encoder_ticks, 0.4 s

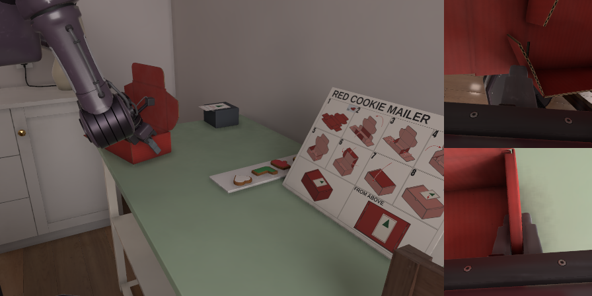R joints 12 16 -62 89 36 -65 37, 479 -38 28, 56 -8 -82, -15 -99 0, 9. L joints 57 55 -85 91 -57 -2 111, 449 220 60, 1 -33 -95, -14 -94 32, 0. Torso joints 790. Base. Camera -273 -909 475, 73 57 -37, 62 -79 0
2188,2226,1344,3063,2459,1307,2468,9,2696,2679,1082,3081,1401,2022,3309,0,790,0,0,2048

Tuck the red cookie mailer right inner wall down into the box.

2191,2227,1331,3052,2473,1325,2474,0,2696,2608,1090,3079,1382,1977,3362,0,789,0,0,2048
